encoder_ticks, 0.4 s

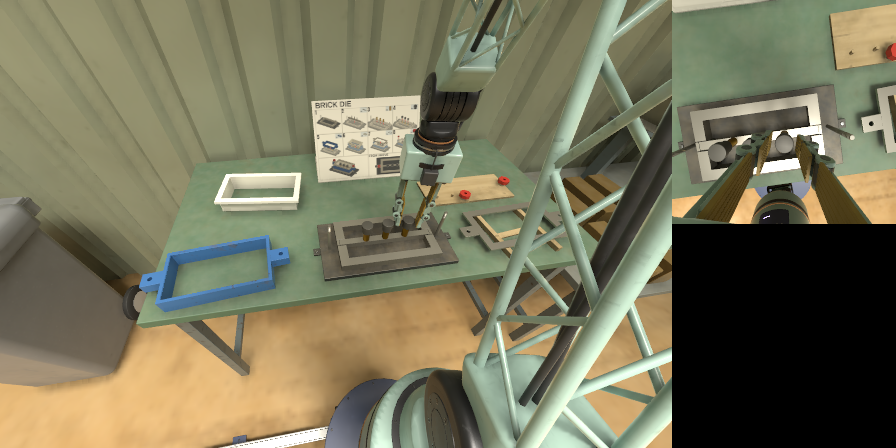R joints 13 18 135 0 26 5, 512 -113 116, 1 0 -100, -32 -95 0, 47. Torso joints 70. Base. Head -11 48. Camera 57 195 648, 66 -13 -74, -19 -98 0
2199,2249,3589,2053,2349,2102,47,70,0,0,2048,1922,2593

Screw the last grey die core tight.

2202,2250,3588,2058,2352,1665,47,70,0,0,2048,1921,2594
